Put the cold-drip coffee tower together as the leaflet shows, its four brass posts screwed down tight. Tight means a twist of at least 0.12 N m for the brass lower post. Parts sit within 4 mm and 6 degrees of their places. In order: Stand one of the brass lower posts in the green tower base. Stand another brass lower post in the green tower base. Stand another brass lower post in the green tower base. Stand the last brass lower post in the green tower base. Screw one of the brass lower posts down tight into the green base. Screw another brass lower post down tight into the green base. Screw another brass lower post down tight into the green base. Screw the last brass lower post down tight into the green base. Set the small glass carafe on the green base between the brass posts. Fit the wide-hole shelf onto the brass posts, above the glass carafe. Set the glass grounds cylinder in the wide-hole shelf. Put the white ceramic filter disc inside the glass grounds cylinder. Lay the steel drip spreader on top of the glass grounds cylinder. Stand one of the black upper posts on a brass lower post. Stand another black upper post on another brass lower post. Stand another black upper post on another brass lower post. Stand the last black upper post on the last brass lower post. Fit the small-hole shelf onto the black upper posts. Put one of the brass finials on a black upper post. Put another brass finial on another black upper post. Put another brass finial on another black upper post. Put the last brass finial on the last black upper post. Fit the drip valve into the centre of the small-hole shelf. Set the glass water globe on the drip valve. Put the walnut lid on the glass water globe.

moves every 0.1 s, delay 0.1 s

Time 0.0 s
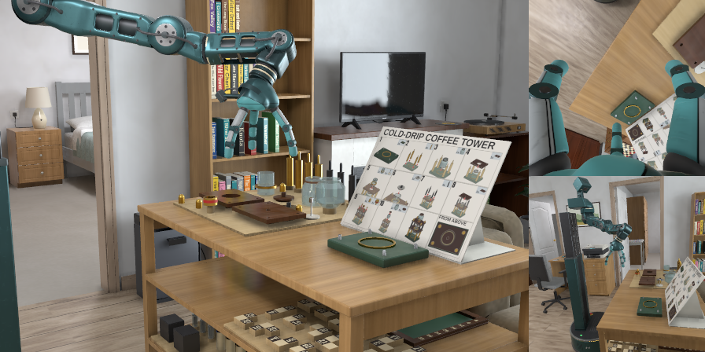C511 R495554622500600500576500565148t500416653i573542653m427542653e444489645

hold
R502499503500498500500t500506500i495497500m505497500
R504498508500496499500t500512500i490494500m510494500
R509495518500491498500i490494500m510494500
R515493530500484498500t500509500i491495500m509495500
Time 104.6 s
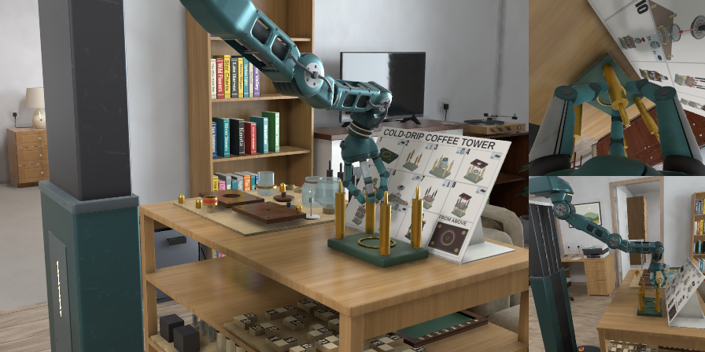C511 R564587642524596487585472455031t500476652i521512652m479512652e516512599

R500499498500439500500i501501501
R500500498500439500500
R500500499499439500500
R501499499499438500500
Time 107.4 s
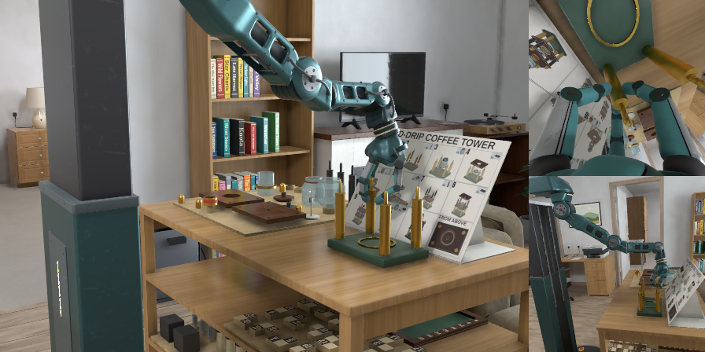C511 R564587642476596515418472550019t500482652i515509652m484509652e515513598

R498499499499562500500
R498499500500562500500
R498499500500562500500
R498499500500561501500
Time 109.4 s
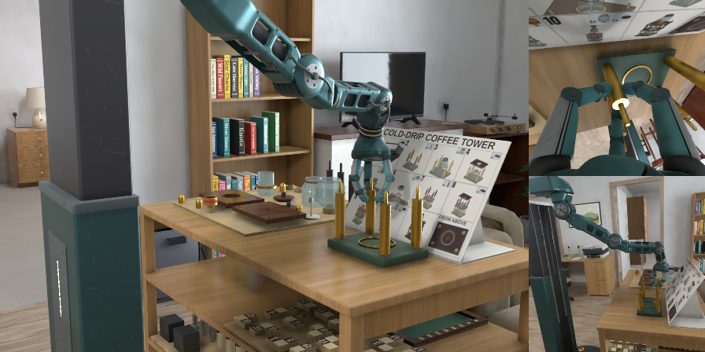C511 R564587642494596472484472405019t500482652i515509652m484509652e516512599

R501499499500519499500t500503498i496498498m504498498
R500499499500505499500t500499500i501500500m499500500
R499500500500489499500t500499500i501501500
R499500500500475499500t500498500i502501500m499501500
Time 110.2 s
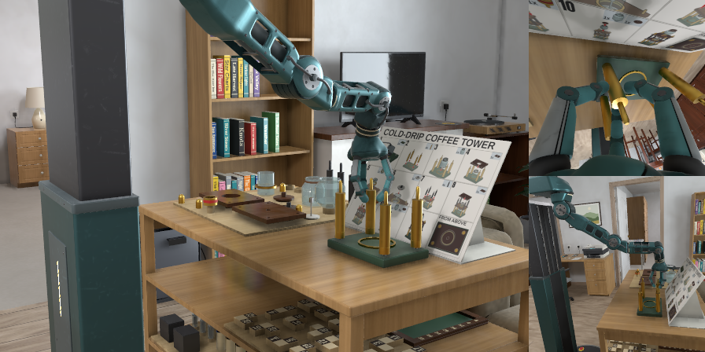C511 R564587642509596473529472409029t500477652i519511652m480511652e516513598

R499500499500438501500t500498500
R499499499500439501500
R499499499500439501500t500501500
R500500498500439500500
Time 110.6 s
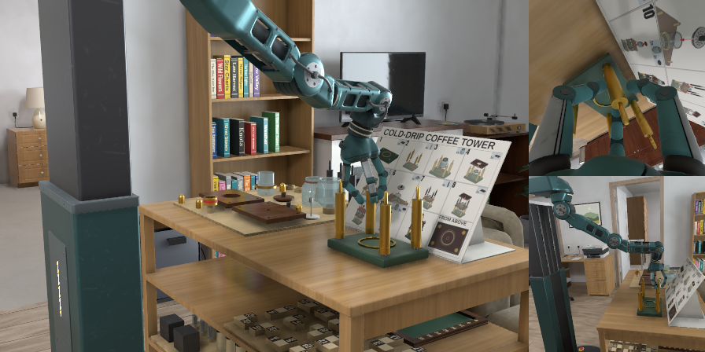C511 R564587642527596493593472474035t500474652i522513653m478513652e517511599

R500499498500439500500
R500499498500439500500
R500499498500439500500
R501500499499439500500
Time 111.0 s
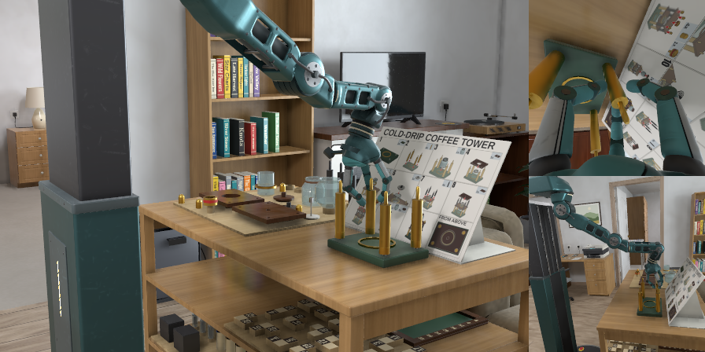C511 R564587642523596516579472554035t500474652i522513653m478513652e517511599

R501500499499438500500
R502499500499438500500
R501500500500438500500
R501500501500439500500
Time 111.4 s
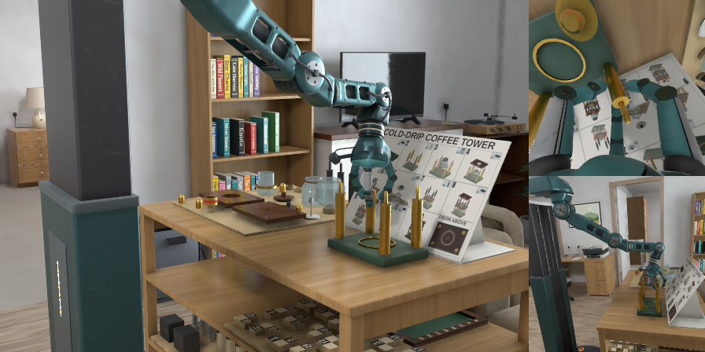C511 R564586642502596528508472596035t500474652i522513653m478513652e517511600

R501500500500439500500
R502499501500439500500
R501500501500438499500
R501500502500438499500
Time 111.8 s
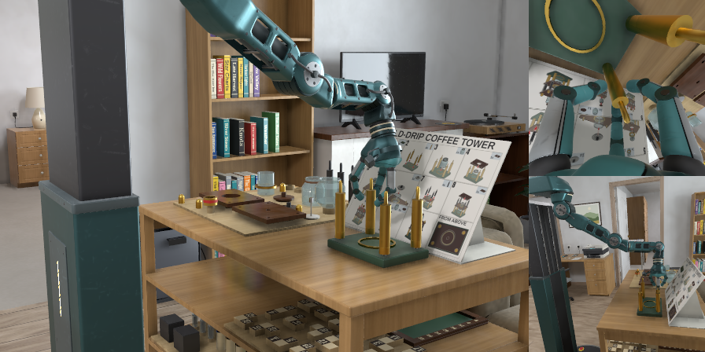C511 R564586642480596520432472567035t500474652i522513653m478513652e516512599

R500501502500439500500
R501500502500441500500t500503500i497499500m502499500
R501500501500451499500t500508500i493496500m507496500
R501500501501464499500t500512500i490494500m510494500
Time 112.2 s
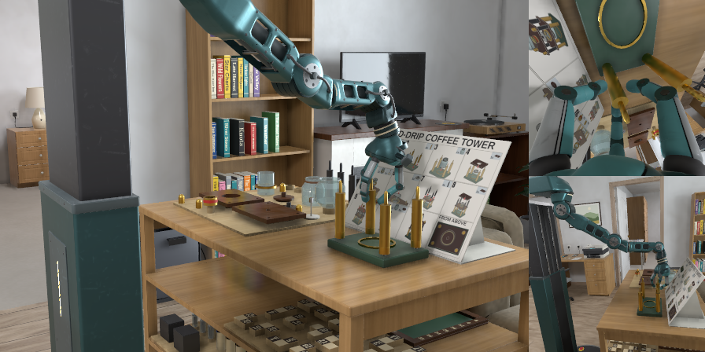C511 R564586642472596498404472497030t500477653i520512653m479512653e516512599

R500501500501481500500t500503499i496498499m504498499
R500500500500493500500t500506497i491495496m508495496
R499500499500499500500t500510494i485491491m514492492
R500500500t500509496i489494494m511494494
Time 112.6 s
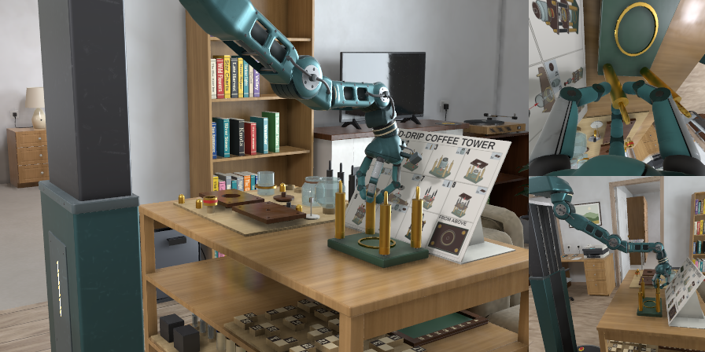C511 R564587642473596494406472480020t500482652i516509652m484509652e515513598

hold
hold
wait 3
R500500500
hold
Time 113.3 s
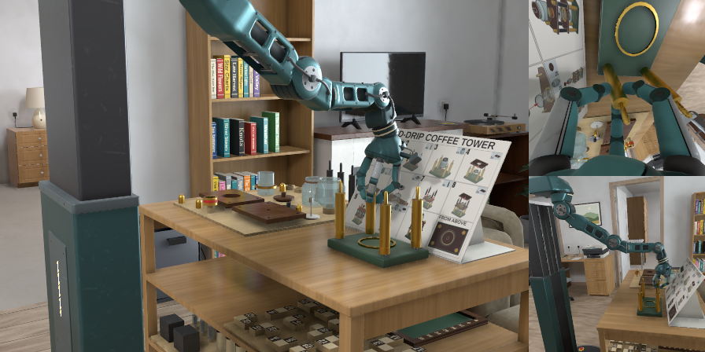C511 R564587642473596494406472480020t500482652i516509652m484509652e515513598

hold
R500500499500512500500t500510496i487492493m512493494
R500500498500526500500i486491492m513492493
R499500498500542500500
R499500498500554501500
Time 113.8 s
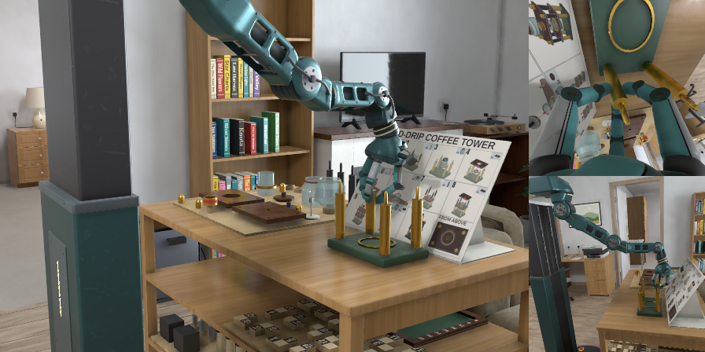C511 R564587642473596504405472512019t500482652i516509652m484509652e515514598

R498500498499560501500t500511495i485491491m514492492
R498500498499561500500t500513494i483490490m516490491
R498500499499561500500t500515493i481488488m518489489
R498500499500561500500t500515492i480488487m519489488
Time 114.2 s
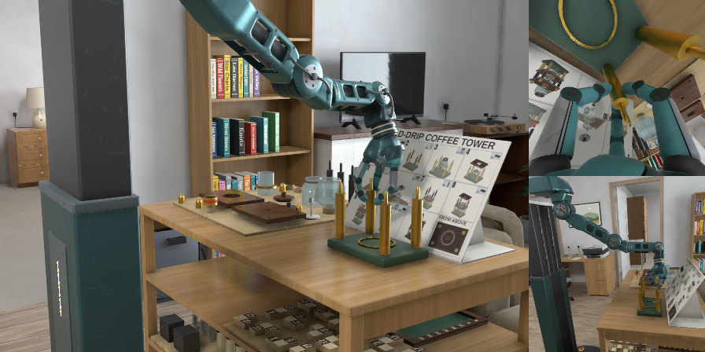C511 R564587642485596523447472580019t500482652i515509652m485509652e516512599

R498500500500561500500
R498500500500561501500
R498499501500562501500
R498499501500562501500
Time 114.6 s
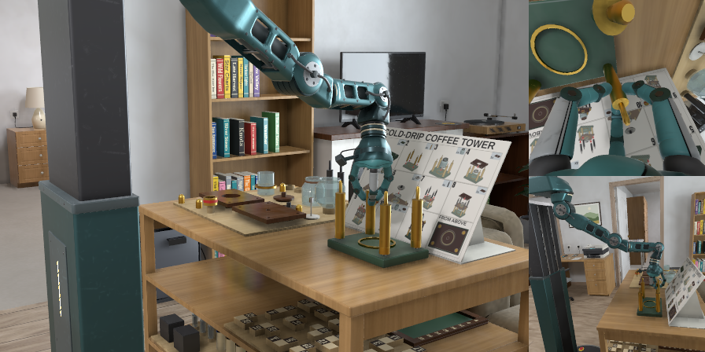C511 R564587642508596526528473592019t500483651i515509652m485509651e516511600

R499499502500561500500
R499499502501561500500
R499499502501561500500
R500499502501561500500
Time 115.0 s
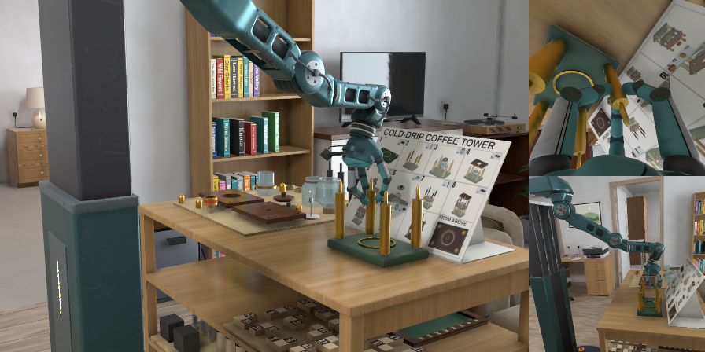C511 R563587642526596510589472537019t500483651i515509652m485509651e517511599

R501499502500561500500
R501499502500561500500
R502499502501561500500
R502500501501561499500
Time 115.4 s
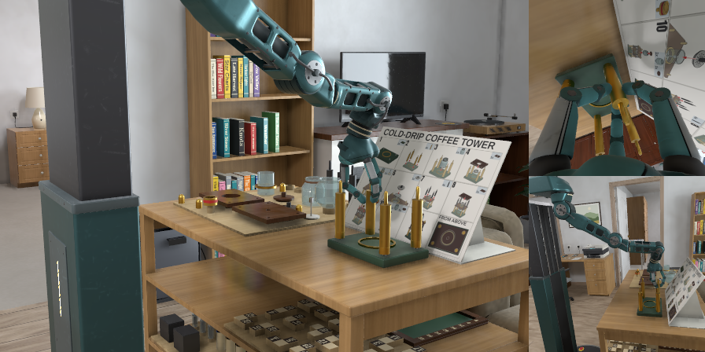C511 R563587642524596487586473457019t500482651i515509652m485509651e517511599

R502499501500562499500
R503499501500561499500t500513494i483489490m516490491
R503500500500557499500t500515493i481488488m518489489
R502500499500551499500i481488488m519488488
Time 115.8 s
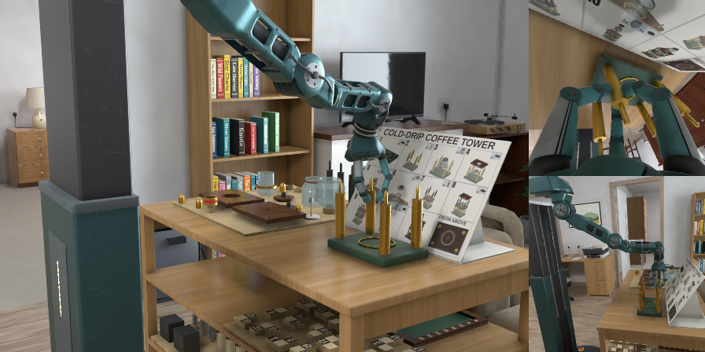C511 R564587643509596474533472410019t500483651i515509651m484509652e516512599

R501500499500543499500i481488488m520488487
R501500499500535499500i482488488m520487487
R500500498499526499500
R499500498499519500500t500513494i483489490m521487487
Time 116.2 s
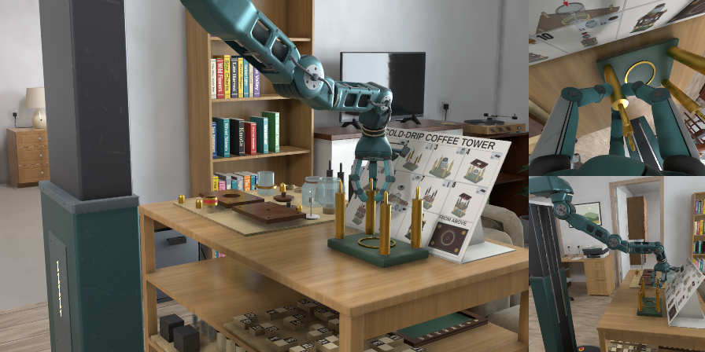C511 R564587642493596474479473406018t500484651i514508651m483510652e516513598

R499500499499510499500m522486486
hold
hold
R498500498499501500500
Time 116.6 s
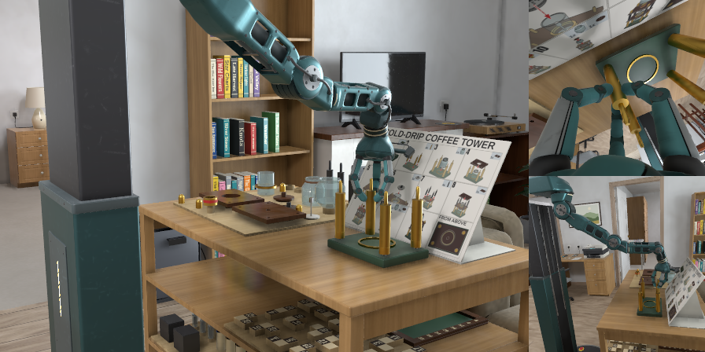C511 R564587643491596474468473409018t500484651i514508651m483510652e516513598

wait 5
Rt500506497i490495495m512493494
Rt500499500i499500500m501500500
Ri501500500m499500500
Rt500499500i501501500m498501500
Rt500499500i501501500m498501500
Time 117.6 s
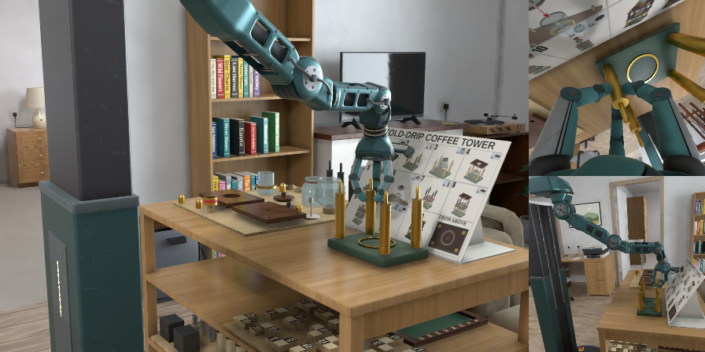C511 R564587642491596474467472410022t500482651i516509652m482510653e515513598

R500501499t500498500i502501500m497502500
R500501499500500500500t500494500i505503500m496502500
Rt500493501
hold
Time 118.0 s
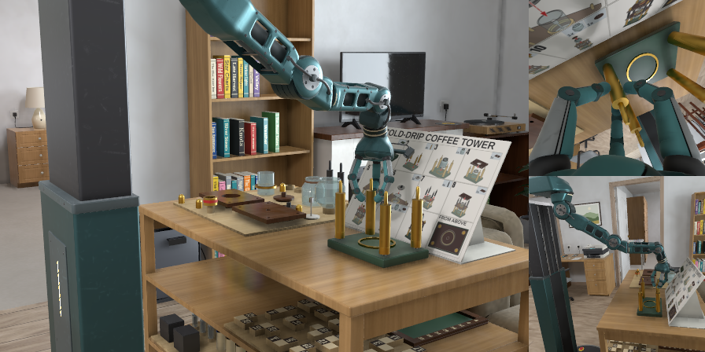C511 R564587642490596474467472410027t500479651i518511652m480512653e516513598

hold
hold
hold
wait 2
R500493500
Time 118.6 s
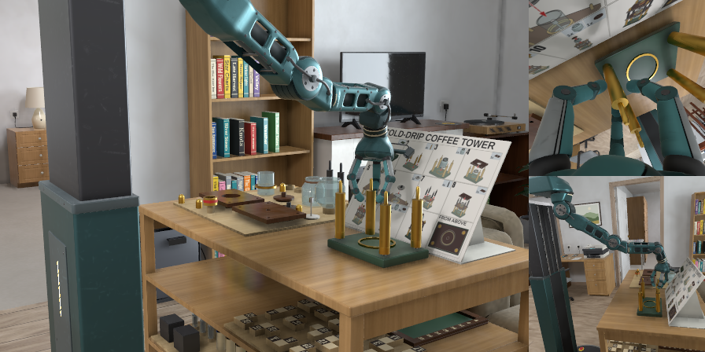C511 R564587642490596474467472410035t500474652i522513652m478513653e515513598

R500484500
R500471500
R500460499
R501453498
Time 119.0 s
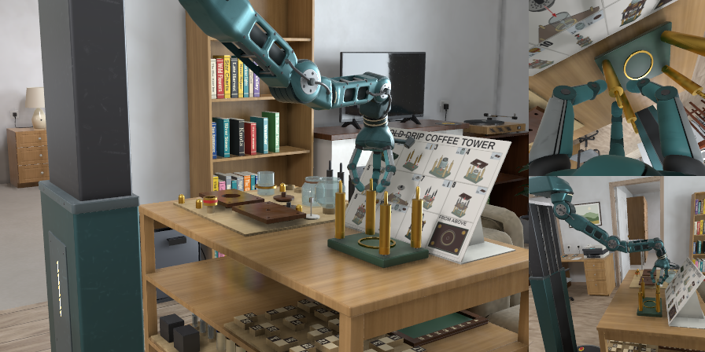C511 R564578642491596474467473410035t500474652i522513652m478513653e515515597

R504453494499502501500
R513463484499505501500
R523477471500508500500
R532493456500511500500
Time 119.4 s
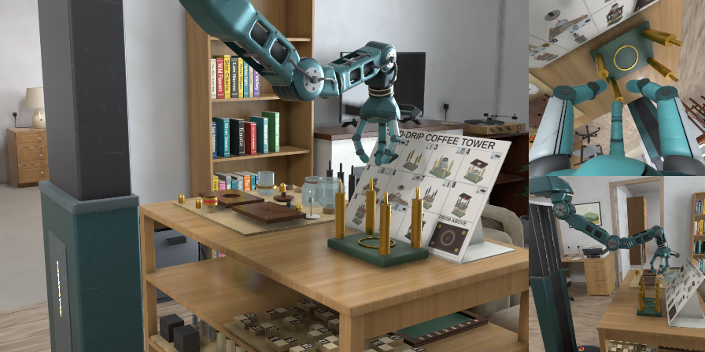C511 R569561636489596475462473412035t500474652i522513652m478513653e518514595

R537504446500514501500
R535511444499514501500
R528512451499512500500
R518511466499508499500
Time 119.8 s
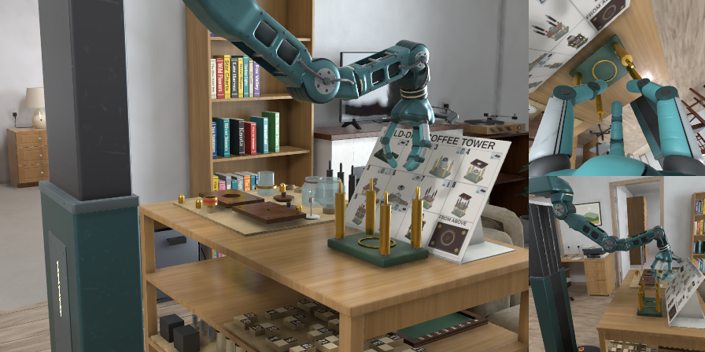C511 R581563617484596477447472420035t500474652i522513652m478513653e523514586

R509509481500504499500
R503505492500502500500
hold
hold
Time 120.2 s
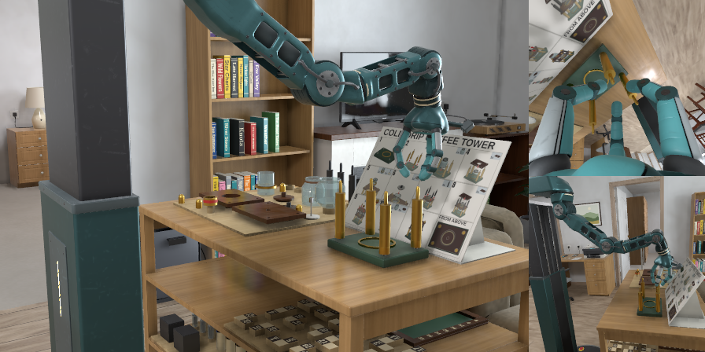C511 R585566609483596478442472423035t500474652i522513652m478513653e525515581

hold
hold
hold
hold
R500511500
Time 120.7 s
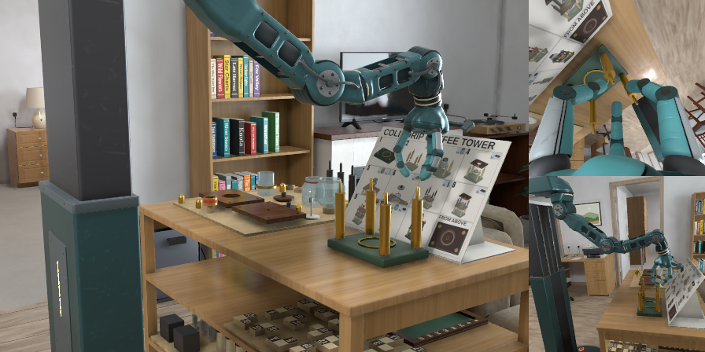C511 R585566609483596478442472423035t500474652i522513652m478513653e525515581

R500523500500499499500
R499533500
R500535501
R500535500
